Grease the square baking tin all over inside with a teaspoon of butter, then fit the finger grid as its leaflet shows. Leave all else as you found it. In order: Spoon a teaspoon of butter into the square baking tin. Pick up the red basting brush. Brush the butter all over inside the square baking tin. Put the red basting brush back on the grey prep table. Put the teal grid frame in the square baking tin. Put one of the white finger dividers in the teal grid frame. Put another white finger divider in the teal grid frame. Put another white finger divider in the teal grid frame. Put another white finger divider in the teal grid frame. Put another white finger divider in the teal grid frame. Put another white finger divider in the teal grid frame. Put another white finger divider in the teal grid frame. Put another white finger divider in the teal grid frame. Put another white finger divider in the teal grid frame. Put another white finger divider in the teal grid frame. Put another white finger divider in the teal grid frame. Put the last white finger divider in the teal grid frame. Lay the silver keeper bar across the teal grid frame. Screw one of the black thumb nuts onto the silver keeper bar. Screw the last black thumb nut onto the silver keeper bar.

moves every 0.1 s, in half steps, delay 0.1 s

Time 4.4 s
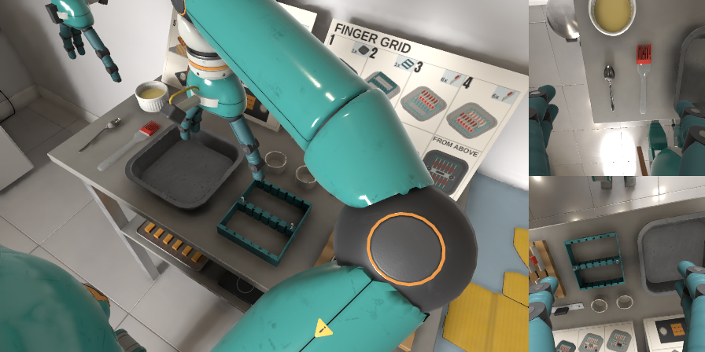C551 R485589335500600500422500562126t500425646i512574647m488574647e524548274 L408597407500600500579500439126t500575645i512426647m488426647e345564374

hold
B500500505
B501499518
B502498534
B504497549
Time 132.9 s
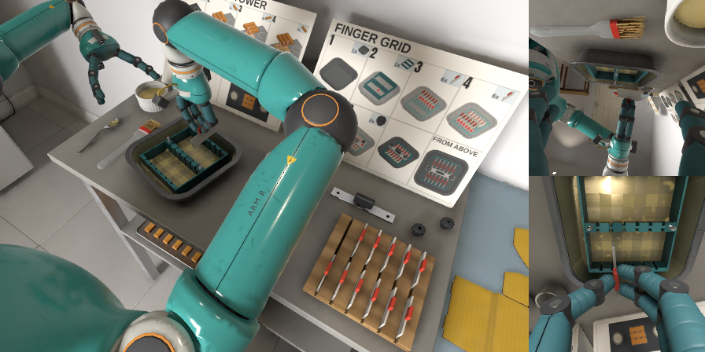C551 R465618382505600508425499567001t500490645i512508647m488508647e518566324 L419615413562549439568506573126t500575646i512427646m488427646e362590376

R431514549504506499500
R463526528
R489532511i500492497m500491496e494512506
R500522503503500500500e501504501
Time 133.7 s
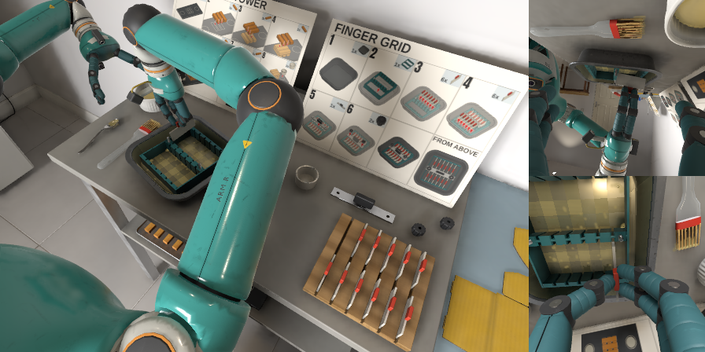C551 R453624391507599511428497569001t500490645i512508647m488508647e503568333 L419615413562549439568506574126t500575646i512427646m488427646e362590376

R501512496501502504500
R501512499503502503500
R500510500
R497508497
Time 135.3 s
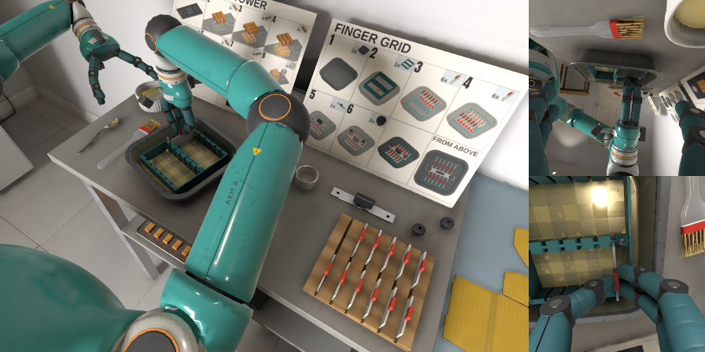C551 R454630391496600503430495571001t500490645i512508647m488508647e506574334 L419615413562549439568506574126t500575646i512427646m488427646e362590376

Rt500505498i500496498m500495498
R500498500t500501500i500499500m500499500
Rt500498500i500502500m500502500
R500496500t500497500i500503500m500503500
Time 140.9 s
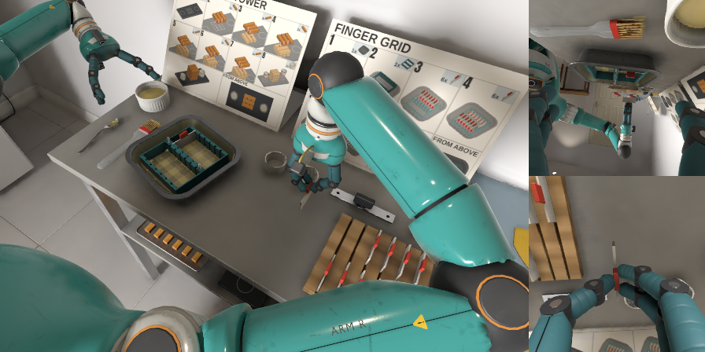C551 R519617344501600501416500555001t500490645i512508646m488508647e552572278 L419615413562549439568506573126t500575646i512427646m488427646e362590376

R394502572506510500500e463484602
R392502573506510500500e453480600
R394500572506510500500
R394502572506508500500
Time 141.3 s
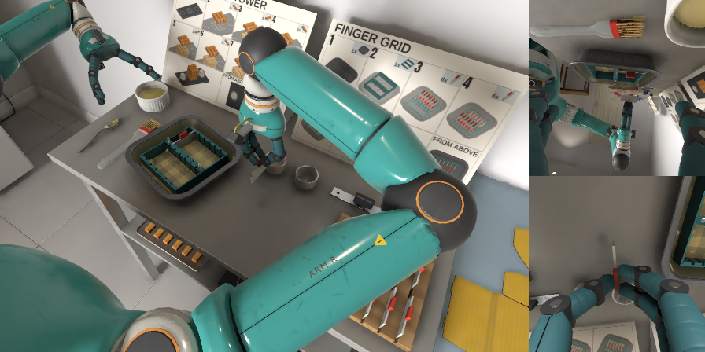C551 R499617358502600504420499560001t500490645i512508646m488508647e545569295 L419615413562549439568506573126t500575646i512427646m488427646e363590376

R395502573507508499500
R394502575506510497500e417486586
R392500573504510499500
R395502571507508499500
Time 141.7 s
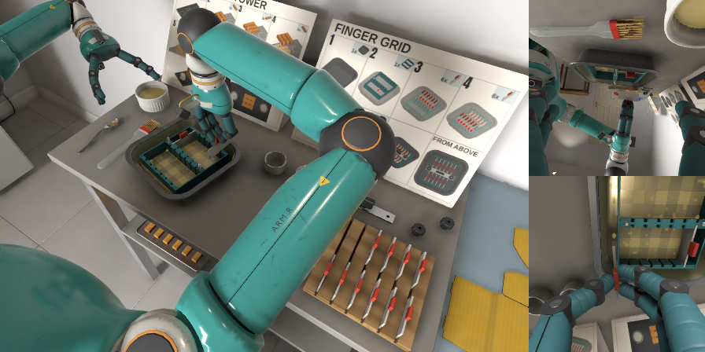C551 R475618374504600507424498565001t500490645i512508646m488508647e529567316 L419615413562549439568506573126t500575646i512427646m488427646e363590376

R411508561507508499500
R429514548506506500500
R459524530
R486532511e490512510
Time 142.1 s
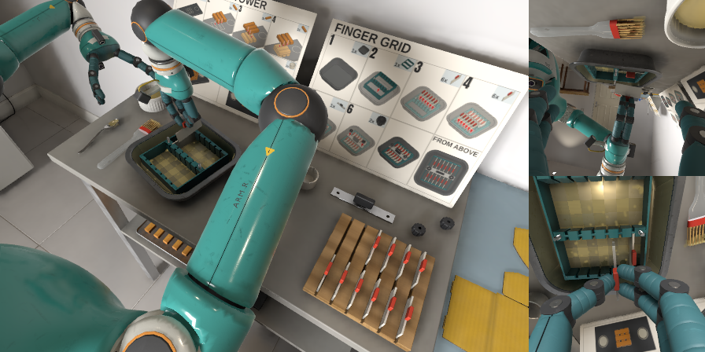C551 R457620387506599511428497569001t500490645i512508646m488508647e510568330 L419615413562549439568506573126t500575646i512427646m488427646e362590376

R499522501e501504501
hold
R500500500
hold
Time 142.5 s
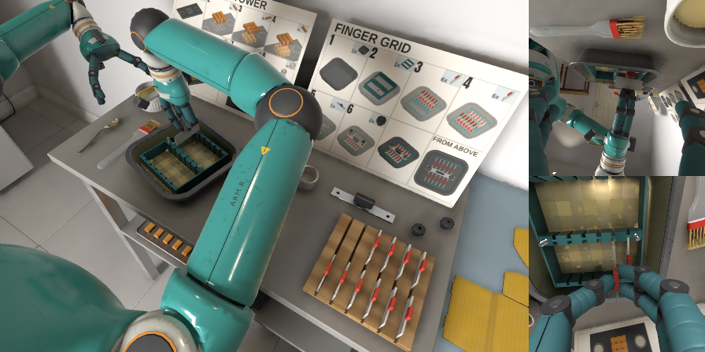C551 R456624387505599511428496569001t500490645i512508646m488508647e509569331 L419615413562549439568506574126t500575646i512427646m488427646e363590376

R501502499
R503508500500502500500
R501514501501504501500
R500516500
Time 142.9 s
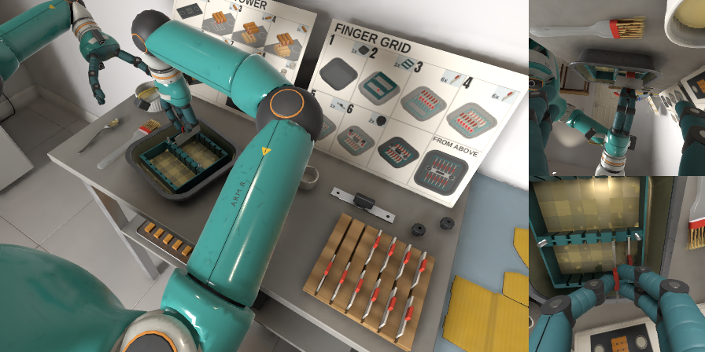C551 R457625387505599511428496570001t500490645i512508646m488508647e509570331 L419615413562549439568506574126t500575646i512427646m488427646e362590376

R500512500500502500500m500491496
R499506499
R496504496
R499504499496500504500
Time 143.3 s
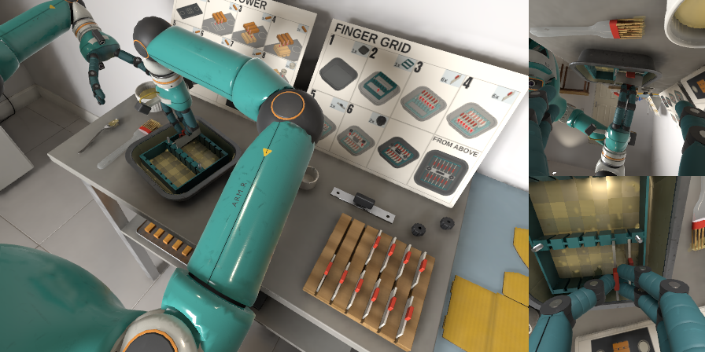C551 R456627387505599512429496571001t500490645i512508646m488508647e510571331 L419615413562549439568506574126t500575646i512427646m488427646e363590376

R504504504492500508500
R506506506489500511500
R506508506489500511500
R504510504
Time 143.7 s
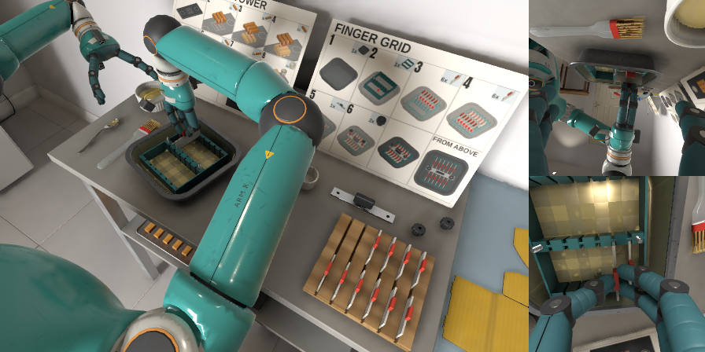C551 R457628388499600505430495571001t500490645i512508646m488508647e510573332 L419615413562549439568506574126t500575646i512427646m488427646e362590376

R503512503
R501510501500500500500
R500508500
hold
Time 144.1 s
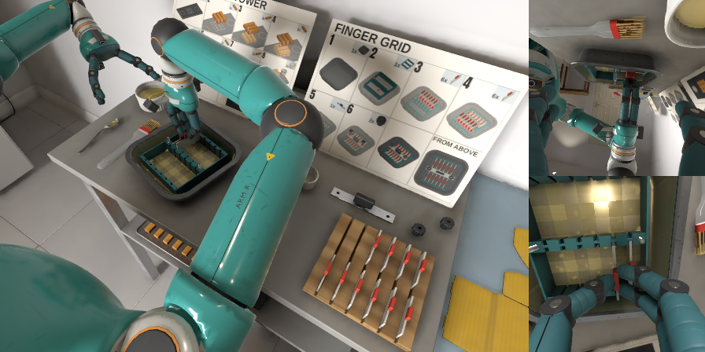C551 R457630388497600503430496571001t500490645i512508646m488508647e511575332 L419615413562549439568506574126t500575646i512427646m488427646e362590376

hold
hold
Rt500505498i500496499m500495498
R500498500t500501500i500499500m500499500
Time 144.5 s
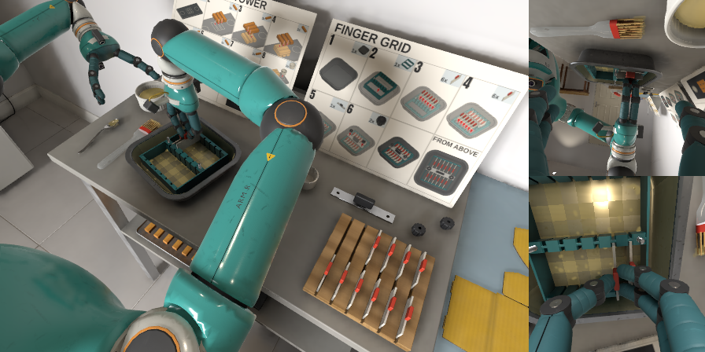C551 R457631388497600503430496571001t500490645i512508646m488508647e511575332 L419615413562549439568506574126t500575646i512427646m488427646e362590376

R500496500t500498500i500502500m500502500
Rt500497500i500503500m500503500
R500498500t500496499i500504499m500504499
R500494500t500496500i500504500m500504500
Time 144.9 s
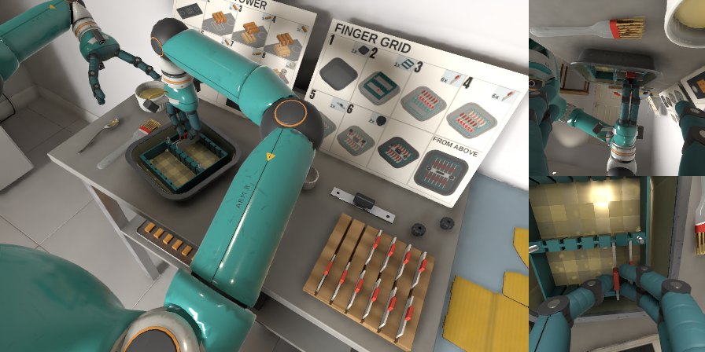C551 R457630388497600503430496571006t500487645i512510647m488511647e511575332 L419615413562549439568506574126t500575646i512427646m488427646e362590376

R500478500t500498500i500504500m500504500
R507464496i500502500
R528466480500498500500m500501500e525480480
R554478463499496499500e552484465
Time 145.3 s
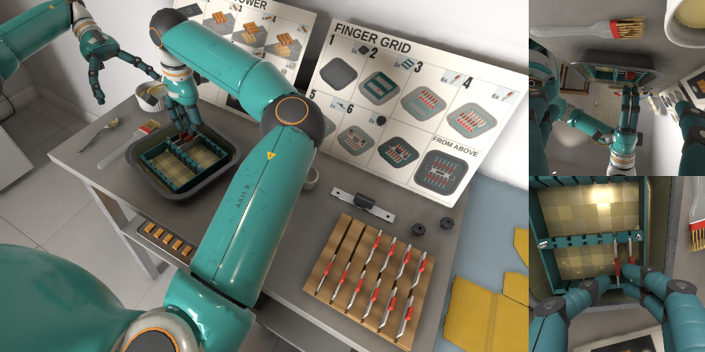C551 R459625387497600503430495571012t500485645i512514647m488515647e511573332 L419615413562549439568506574126t500575646i512427646m488427646e362590376

R582492446499494499500e578492448
R599500435499492499500e591496432
R606504428497494500500
R605502427497494500500
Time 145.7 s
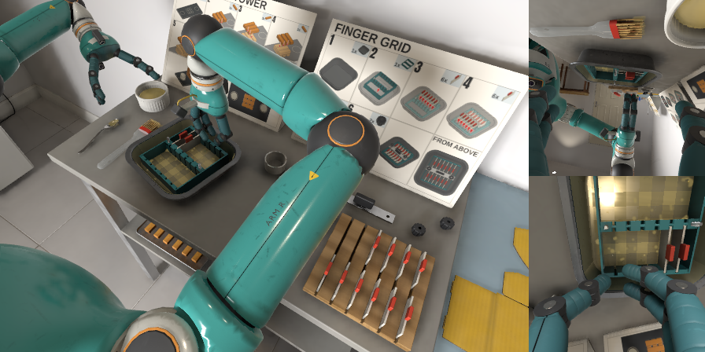C551 R477623375498600503426496567012t500485645i512514646m488515647e526571321 L419615413562549439568506574126t500575646i512427646m488427646e362590376

R605502429499492499500
R605504429499492499500e567506405
R605504429499494499500e557502401
R605502429497494497500e548504398
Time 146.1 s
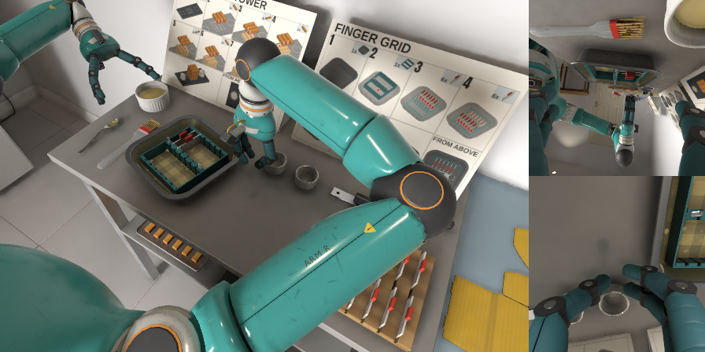C551 R503624357498600502423497563012t500485645i512514646m488515647e547573295 L419615413562549439568506574126t500575646i512427646m488427646e362590376

R605502429497492497500e540506395
R605504429499492499500
R605504429499494499500
R605502429499494499500
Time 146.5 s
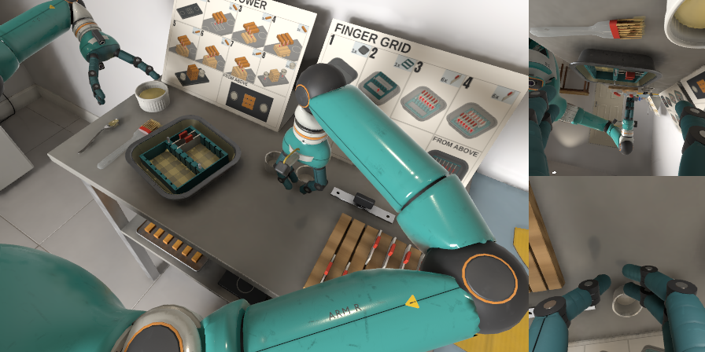C551 R523625343499600502419498559012t500485645i512514646m488515647e553574277 L419615413562549439568506574126t500575646i512427646m488427646e362590376

R605502429499492499500
R603502431499492499500
R599502435497494497500
R591502441497494497500
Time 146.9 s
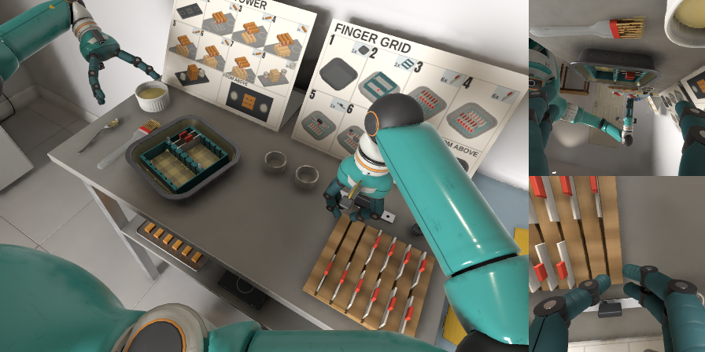C551 R546625327499600501416499555012t500485645i512514646m488515647e555576255 L419615413562549439568506574126t500575646i512427646m488427646e362590376

R568502455
R542502472501498499500
R518502487
R506500497
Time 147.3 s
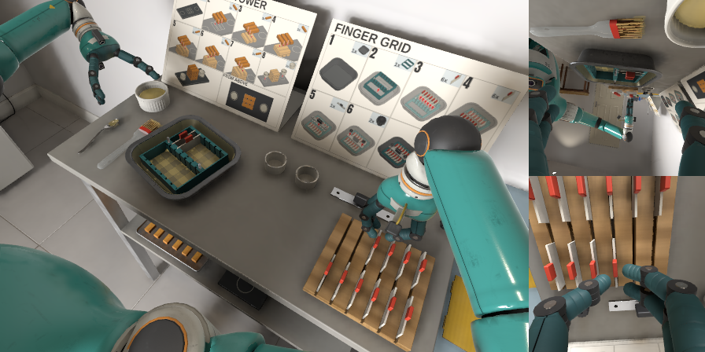C551 R559625318500600501415499553012t500485645i512514646m488515647e553576245 L419615413562549439568506574126t500575646i512427646m488427646e362590376

R500500500499500499500
hold
R499502501
R499514501
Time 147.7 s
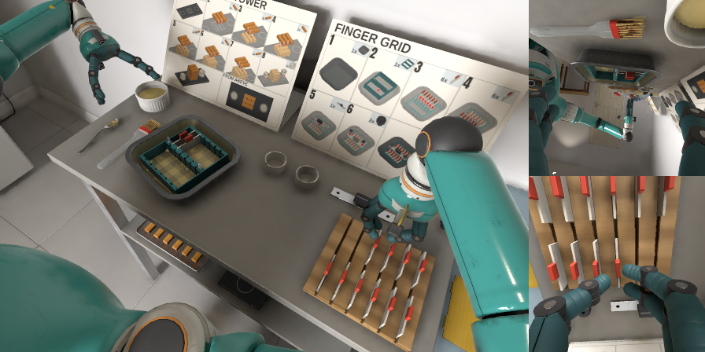C551 R559625318500600500415500553012t500485645i512514646m488515647e553576244 L419615413562549439568506574126t500575646i512427646m488427646e362590376

R496530501500498500500
R497534500
R500532500t500503500i500496500m500495500
R500520500t500504500m500494500
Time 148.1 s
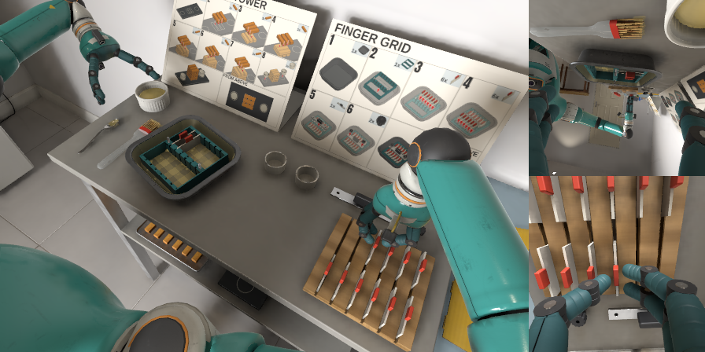C551 R559631318500600500414500552012t500485645i512514646m488515647e553576244 L419615413562549439568506574126t500575646i512427646m488427646e362590376

R501506499t500504500i500495500
Rt500504500i500495500m500494499
Rt500504500i500495500m500494499
Rt500499500i500498500m500499500
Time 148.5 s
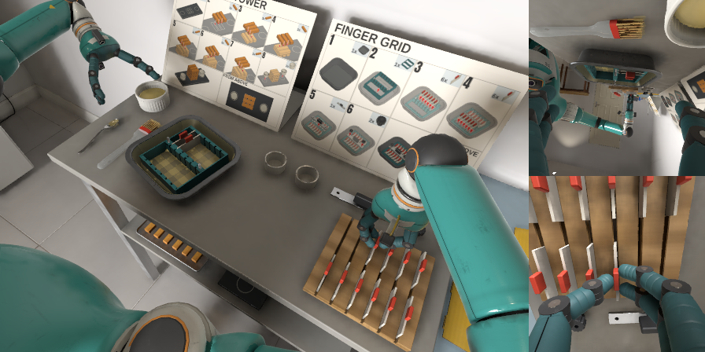C551 R559633318500600500414500552004t500488646i512509647m488509647e553576244 L419615413562549439568506573126t500575646i512427646m488427646e362590376

Rt500504498i500498498m500497498
Rt500508496i500495497m500494497
Rt500512494i500493496m500492496
R500496500t500511495i500493497
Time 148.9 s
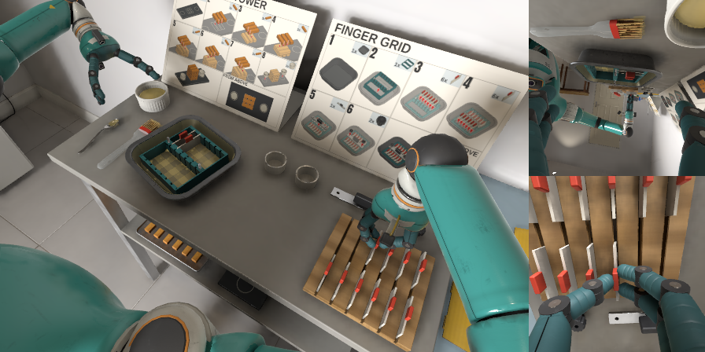C551 R559633318500600500414500552002t500489645i512508646m488508646e553576244 L419615413562549439568506574126t500575646i512427646m488427646e362590376

R500478500t500510496
R497460503
R476454516
R448456532
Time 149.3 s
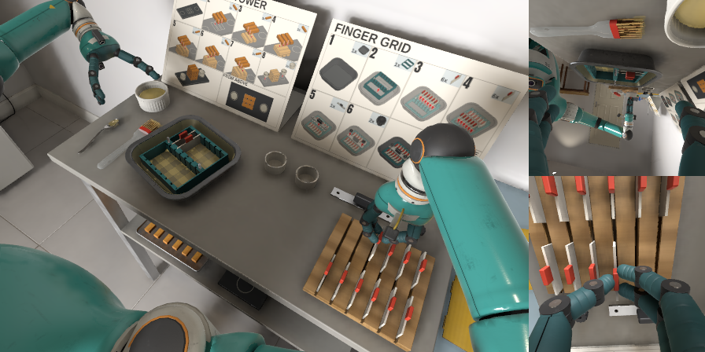C551 R557626320500600500415500552001t500490645i512508646m488508646e553576245 L419615413562549439568506573126t500575646i512427646m488427646e362590376

R418460548
R401464559
R392472568500502500500e503490591
R390482571501506501500
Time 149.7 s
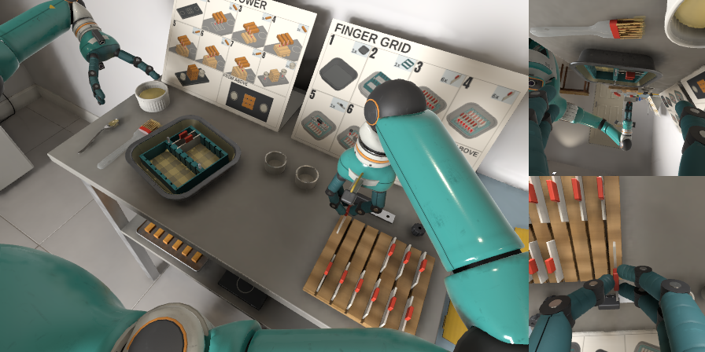C551 R540619330501600500415500552001t500490645i512508646m488508646e555575256 L419615413562549439568506573126t500575646i512427646m488427646e362590376

R390490571503508500500
R391500572506508500500
R390502573506508500500
R391502572506510500500e462486606
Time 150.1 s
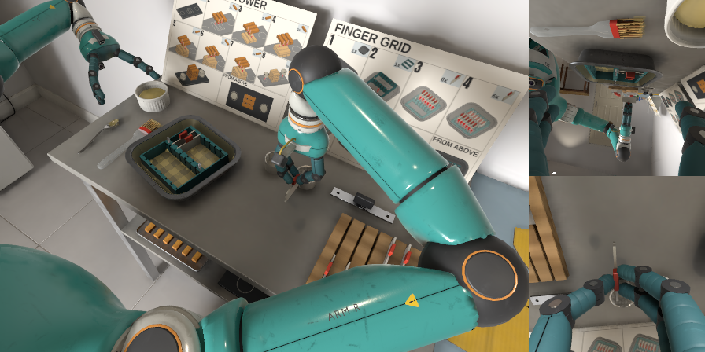C551 R516617346502600503418500557001t500490645i512508646m488508646e552573278 L419615413562549439568506573126t500575646i512427646m488427646e362590376

R391502572506510500500e452484605
R391500572506510500500e443486602
R391502572506510500500e433490600
R392502573507510499500e425494595
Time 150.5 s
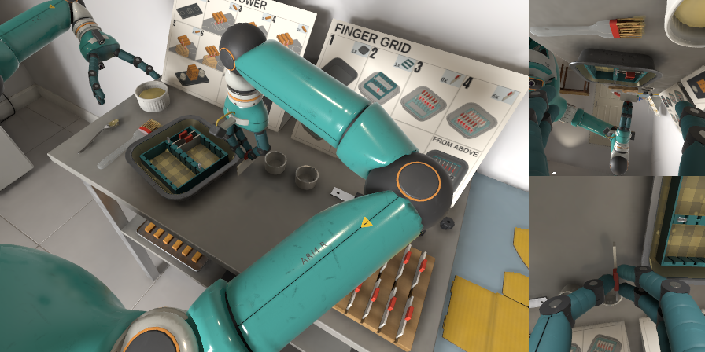C551 R492617362503600506422498563001t500490645i512508646m488508646e542570302 L419615413562549439568506573126t500575646i512427646m488427646e363590376

R391502572507510499500e415490588
R392502571504508499500
R405504564506508500500
R426514551506506500500
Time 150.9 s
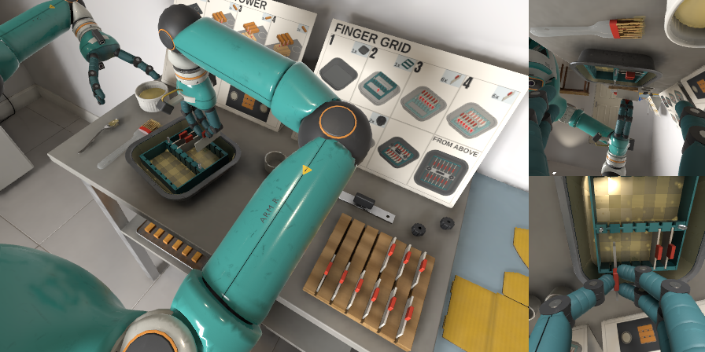C551 R468618378505599509427497568001t500490645i512508646m488508646e523568322 L419615413562549439568506573126t500575646i512427646m488427646e362590376

R458524528503504500500
R484532510
R499524501
hold
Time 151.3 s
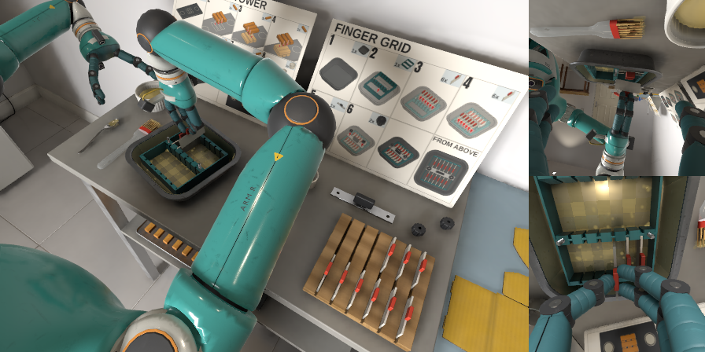C551 R460623384505599510429497570001t500490645i512508646m488508646e513571329 L419615413562549439568506573126t500575646i512427646m488427646e362590376

R500500500503500500500
hold
hold
R501506501499498499500
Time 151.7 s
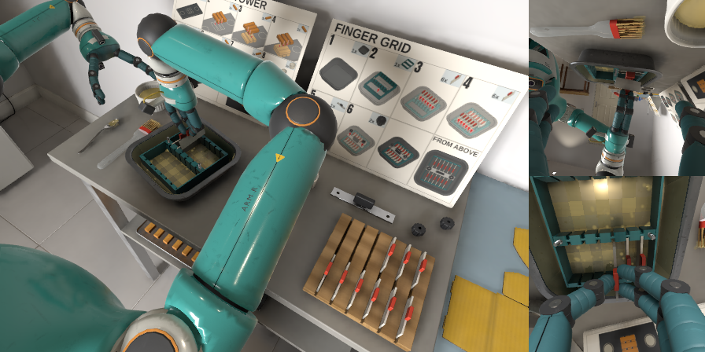C551 R460624384505599512429496570001t500490645i512508646m488508646e514571329 L419615413562549439568506573126t500575646i512427646m488427646e362590376

R501512501497496497500
R500514500
R499512499
R497508497e499494499
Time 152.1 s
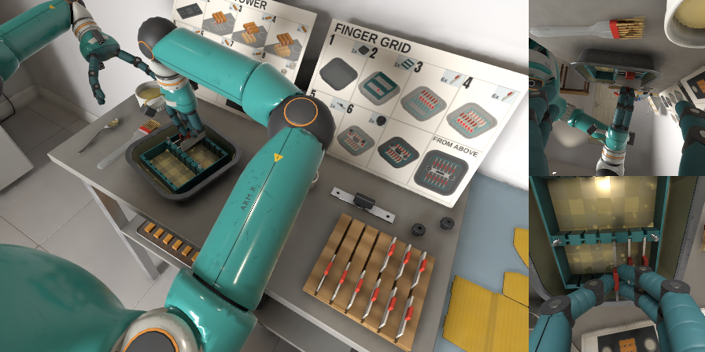C551 R460626384506599511428497569001t500490645i512508646m488508646e513572330 L419615413562549439568506574126t500575646i512427646m488427646e362590376

R499504496499500501500e500492497
R500502500496500504500e503504500
R503504503492500508500
R506506506489500511500
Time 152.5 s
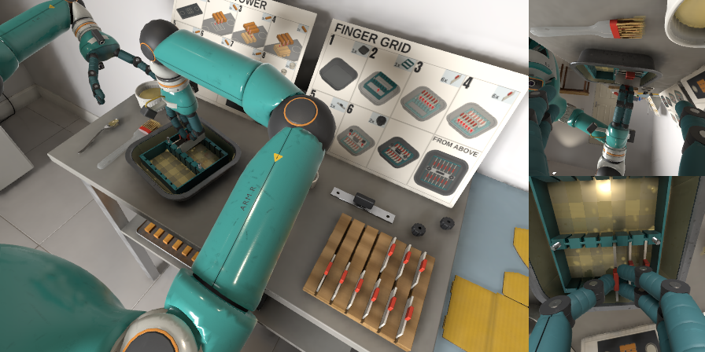C551 R460627384503600507428497569001t500490645i512508646m488508646e514573330 L419615413562549439568506574126t500575646i512427646m488427646e362590376

R506510506489500511500
R504510504493500507500
R503512503
R501510501
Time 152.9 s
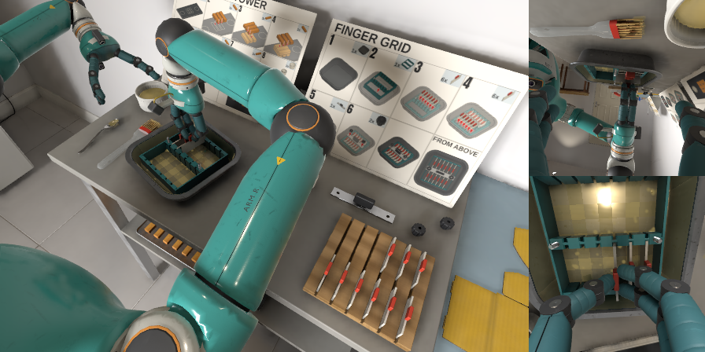C551 R461629384498600502428497569001t500490645i512508646m488508646e514575330 L419615413562549439568506574126t500575646i512427646m488427646e363590376

R500506500
hold
hold
Rt500507497i500495498m500494498
